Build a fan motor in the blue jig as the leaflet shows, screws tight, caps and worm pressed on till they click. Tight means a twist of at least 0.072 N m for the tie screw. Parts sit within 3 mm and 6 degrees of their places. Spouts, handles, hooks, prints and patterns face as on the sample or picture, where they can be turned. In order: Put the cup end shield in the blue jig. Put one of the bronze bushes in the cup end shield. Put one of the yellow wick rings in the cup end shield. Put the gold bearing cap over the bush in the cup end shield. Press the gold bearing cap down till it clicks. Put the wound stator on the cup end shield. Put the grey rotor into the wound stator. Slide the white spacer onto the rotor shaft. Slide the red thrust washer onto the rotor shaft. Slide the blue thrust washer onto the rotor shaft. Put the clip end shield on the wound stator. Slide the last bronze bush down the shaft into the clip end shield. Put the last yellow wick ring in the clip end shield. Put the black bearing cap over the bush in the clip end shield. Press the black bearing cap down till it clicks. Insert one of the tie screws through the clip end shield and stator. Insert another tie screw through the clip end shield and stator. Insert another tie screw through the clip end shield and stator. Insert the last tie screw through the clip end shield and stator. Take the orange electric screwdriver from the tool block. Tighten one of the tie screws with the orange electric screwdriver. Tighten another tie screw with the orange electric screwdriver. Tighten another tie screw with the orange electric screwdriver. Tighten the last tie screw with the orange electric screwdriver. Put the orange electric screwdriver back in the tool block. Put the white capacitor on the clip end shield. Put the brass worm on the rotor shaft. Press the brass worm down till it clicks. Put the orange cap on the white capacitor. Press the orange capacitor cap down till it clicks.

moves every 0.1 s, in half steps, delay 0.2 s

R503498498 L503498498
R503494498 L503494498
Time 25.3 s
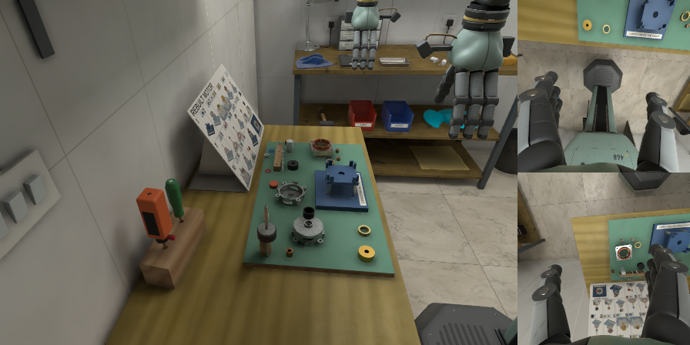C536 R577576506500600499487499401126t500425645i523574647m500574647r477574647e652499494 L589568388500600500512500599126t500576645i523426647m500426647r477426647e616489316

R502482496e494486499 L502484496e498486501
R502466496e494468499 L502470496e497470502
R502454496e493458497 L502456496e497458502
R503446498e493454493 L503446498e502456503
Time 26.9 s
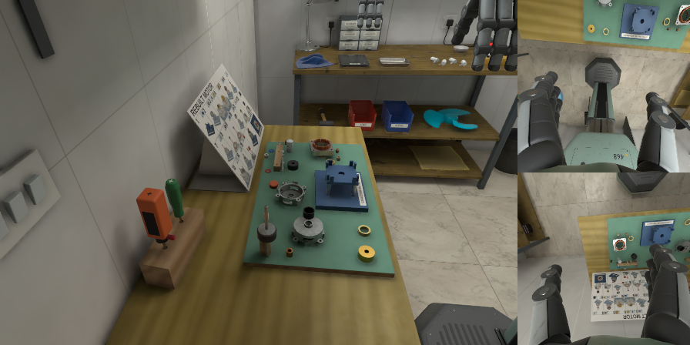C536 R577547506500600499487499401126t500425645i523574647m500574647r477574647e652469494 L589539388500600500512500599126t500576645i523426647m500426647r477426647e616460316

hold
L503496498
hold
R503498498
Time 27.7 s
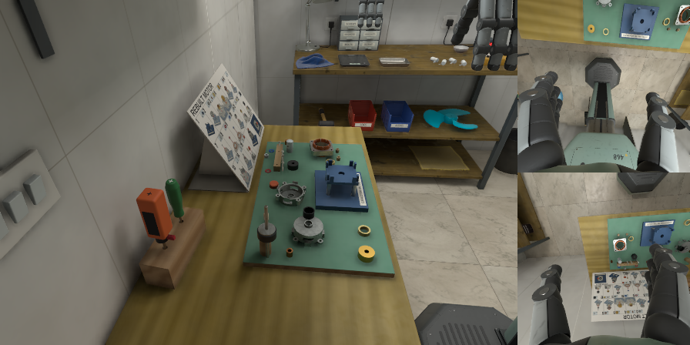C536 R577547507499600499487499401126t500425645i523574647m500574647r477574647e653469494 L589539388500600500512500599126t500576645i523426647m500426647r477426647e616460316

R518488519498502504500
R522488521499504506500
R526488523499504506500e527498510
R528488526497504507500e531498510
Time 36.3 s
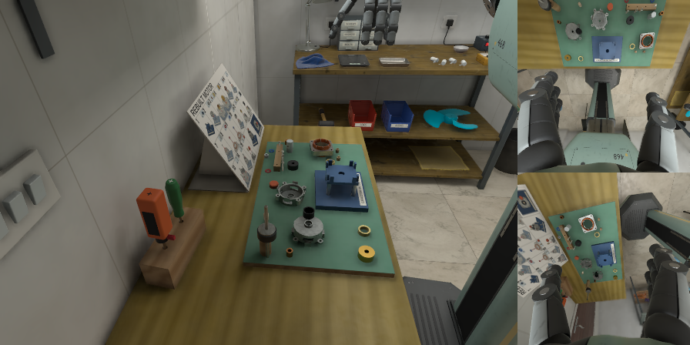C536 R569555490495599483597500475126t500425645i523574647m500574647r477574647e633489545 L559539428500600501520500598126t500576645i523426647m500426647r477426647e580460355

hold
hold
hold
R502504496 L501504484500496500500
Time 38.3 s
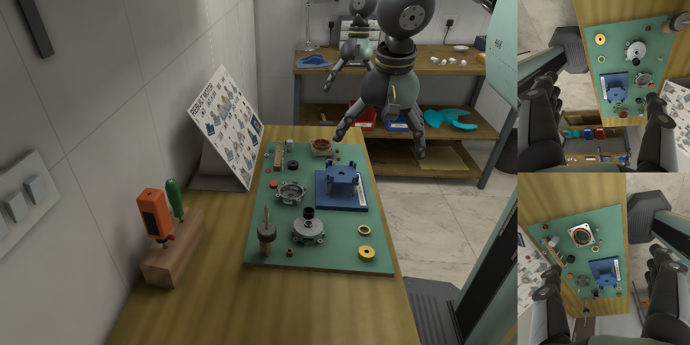C536 R569595490495598483597500474126t500425645i523574647m500574647r477574647e626504550 L554583380503599515402500521126t500576645i523426647m500426647r477426647e574498300

L500546473503476500500
R503500500 L502532486500486500500
L502518496500494500500
L502508499
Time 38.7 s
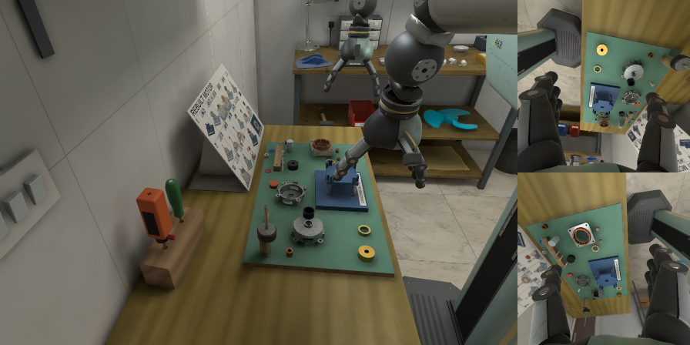C536 R568595490495598483597500474126t500425645i523574647m500574647r477574647e625504550 L554595373500598518400500500126t500576645i523426647m500426647r477426647e577508293

hold
L502498499498500501500
hold
L503498500
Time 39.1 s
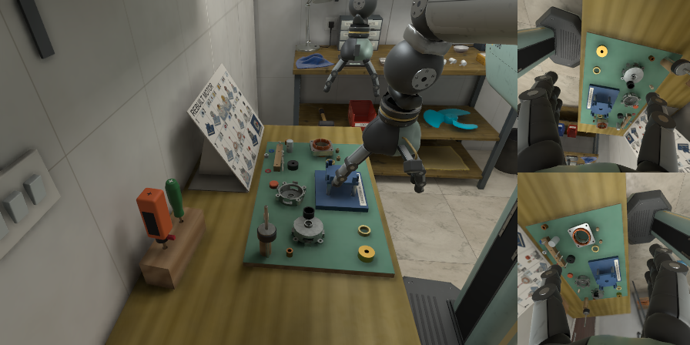C536 R569595490495598483597500474126t500425645i523574647m500574647r477574647e625504550 L553596373500599517400500499126t500576645i523426647m500426647r477426647e576508293

hold
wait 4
R502498503 L504498499
hold
hold
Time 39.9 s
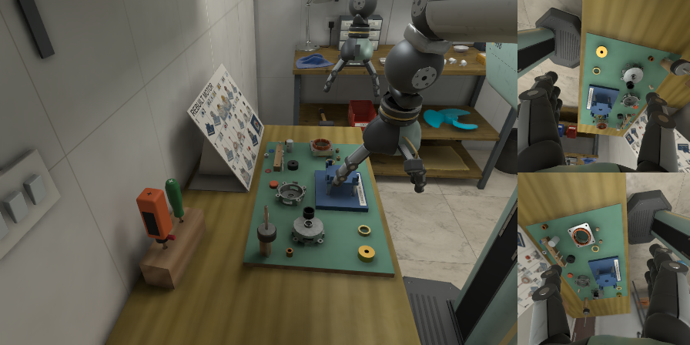C536 R569595490495598483597500474126t500425645i523574647m500574647r477574647e626504550 L553596373500599517400500499126t500576645i523426647m500426647r477426647e576508293

hold
Ri500502499r500502499
Ri500510496r500510496
Ri500517491r500517491
Ri500516492r500516492
Ri500516490r500516490
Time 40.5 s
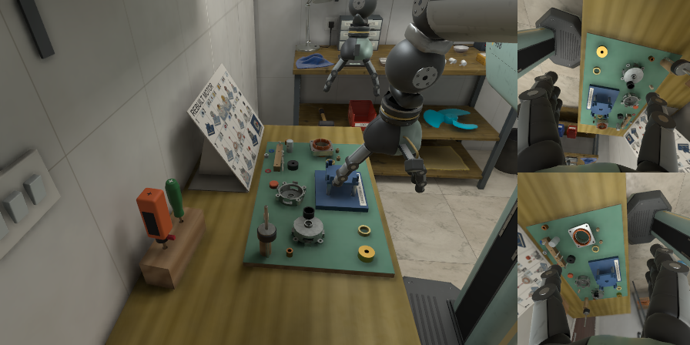C536 R569595490495598483597500474126t500425645i523579645m500574647r477579645e626504550 L554596373500599517400500499126t500576645i523426647m500426647r477426647e576508293

Ri500513491r500513491
hold
Ri500505495r500505495
Ri500504497r500504497
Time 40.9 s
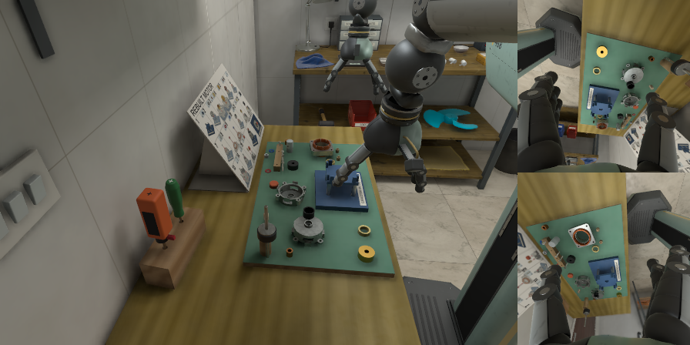C536 R569595490495598483597500474126t500424645i523598633m500574647r477598633e626504550 L554596373500599517400500499126t500576645i523426647m500426647r477426647e576508293

Li500498499r500498499
Li500491496r500491496
Li500483491r500483491
Li500481489r500481489
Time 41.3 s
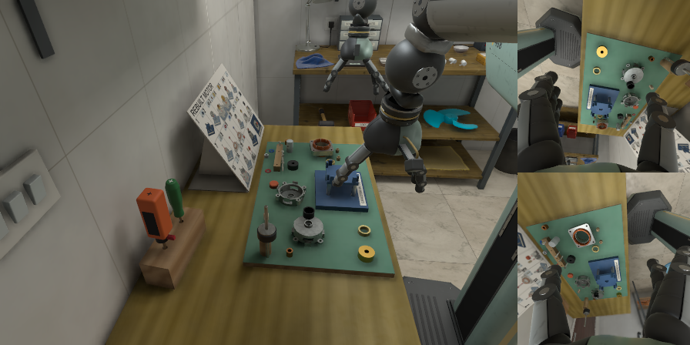C536 R569595490495598483597500474126t500424645i523601630m500574647r477601630e626504550 L554596373500599517400500499126t500576645i523425646m500426647r477425646e576508293

Li500480487r500480487
Li500486490r500486490
hold
hold
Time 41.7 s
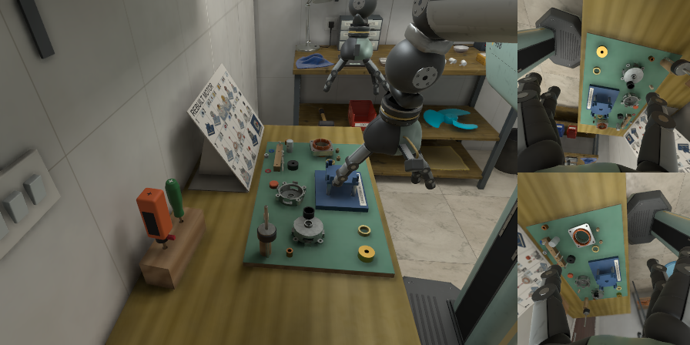C536 R569595490495598483597500474126t500424645i523603629m500574647r477603629e626504550 L554596373500599517400500499126t500576645i523403634m500426647r477403634e576508293

Li500498498r500498498
Rt500503500m500497500 L497498507500502500500t500496500m500504500
Rt500507500m500493500 L492498516500506500500t500493500m500507500
Rt500510500m500490500 L480506534500518500500t500490500m500510500e466478541
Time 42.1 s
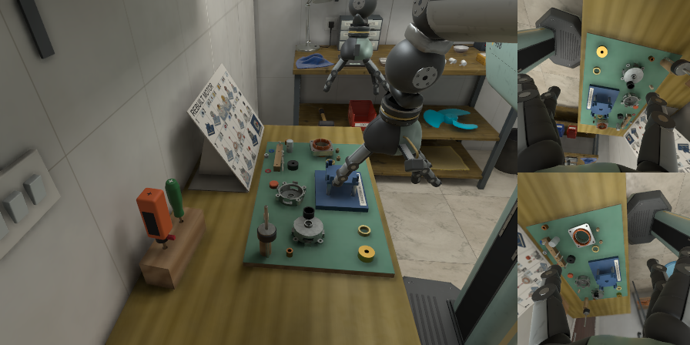C536 R569595490495598483597500474126t500425645i523603629m500573647r477603629e626504550 L553596373500599517400500500126t500575645i523400631m500427647r477400631e576508293

Rt500511500m500490500 L466520556497536500500t500490500m500510500e440476571
Rt500510500m500490500 L457530567496550501500t500491500m500510500e428484592
Rt500508500m500490500 L457534567495556503500t500492500m500504500e433492596
Rt500506499m500489499 L461532562496562505500t500494500m500504500e444492594
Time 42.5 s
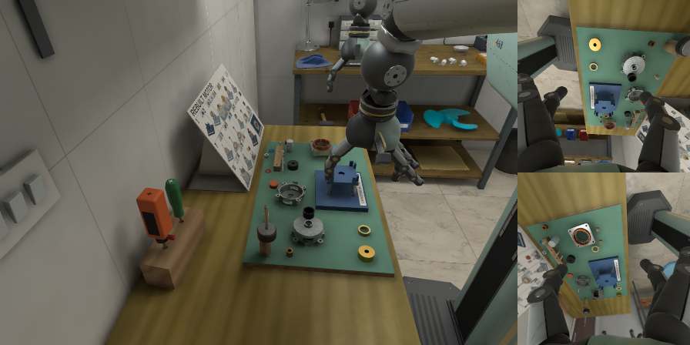C536 R569595490495598483597500474106t500437646i523603629m500561647r477603629e626504550 L546600384504599514403501524106t500563646i523400631m500439647r477400631e564504307

Rt500506499m500489499 L464532557498564504500t500501500i500498498m500505500r500498498
Rt500506500m500489500 L468530552496562505500t500491502i500500499m500524501r500500499
Rt500507500m500489500 L469530549496562505500t500502499i500497498m500501500r500498498
Rt500508500m500489501 L469532549496564505500t500498499m500496499r500497497
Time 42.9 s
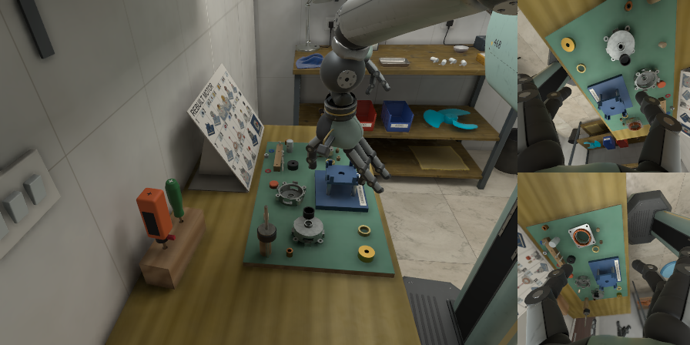C536 R569595491495598483597500474086t500444645i523603629m500548646r477603629e626504550 L537607397507599508425500566094t500560646i523401632m500448647r477401632e553503327

Rt500509500m500488500 L470532548499564506500i500497498m500490499r500497498
Rt500509500m500495500 L470534548499562506500t500499499i500496497e483508583
Rt500509500m500495500 L469536546500562507500i500498498r500496496
Rt500509500m500496500 L469538549500564507500r500497497e486530574
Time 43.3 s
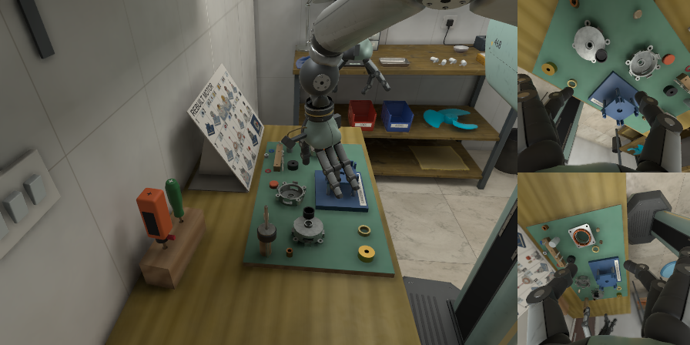C536 R568595491495598483597500474065t500452645i523603629m500536647r477603629e626504550 L530615408507600502464501593095t500558645i523399631m500445647r477400632e548504346

Rt500509500 L468542552500564507500i500499499e487540572
Rt500509500m500498500 L466548553500560507500e492540572
Rt500507499i500498501m500488498r500498501 L465552551502554506500i500497497e493550563
Rt500501500i500500499m500499500r500500499 L473548541502542506500e496548554
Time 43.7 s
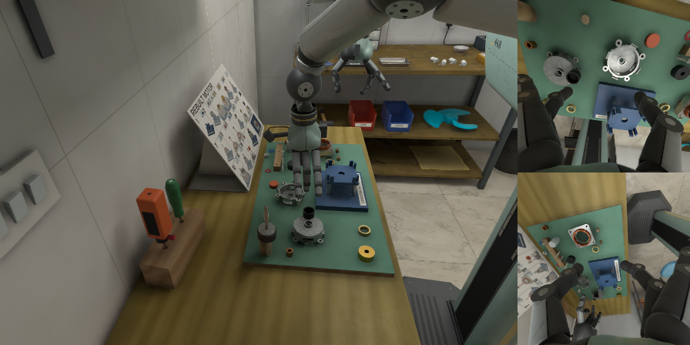C536 R569595491495598483597500474052t500462645i523603629m500532647r477603629e626504550 L522624420503600499512501599094t500557645i523399631m500445647r477398629e546511363

Rt500502500i500501499m500502500r500501499 L482542527502530506500e499540540
Ri500502499r500502499 L490534514502518503500e499534523
Ri500500501r500500501 L498524504501508502500e497530507
R502498496i500499501m500501500r500499501 L502512499e497524500
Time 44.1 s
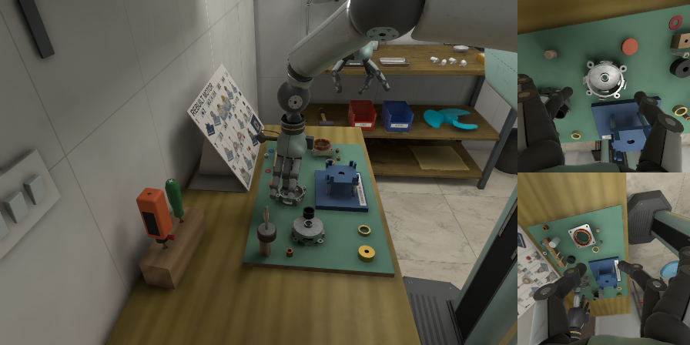C536 R569595491495598483597500474048t500465645i523603628m500531646r477603628e626504550 L517635427500600499536501593094t500557645i523399631m500445647r477398629e545520371

hold
L502500499
Ri500503497r500503497
hold
